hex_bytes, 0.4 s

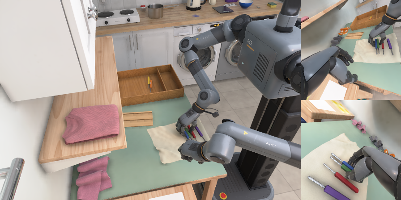R 154 847 739, 0 100 0, -94 0 -35, 22, tips 17 28 123, 25 67 125, 6 66 124, -14 65 121. L 139 718 495, 12 98 13, 78 -1 -63, 40, tips 17 -19 123, 26 -75 125, 6 -75 125, -13 -40 67. Base. Camera 1699, -3 64 77, 100 5 0

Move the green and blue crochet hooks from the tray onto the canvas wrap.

8028038777E87F37FFECE80080080080080080080080080080080080080080080080080080095A800800800800800800800800800800800800800800800
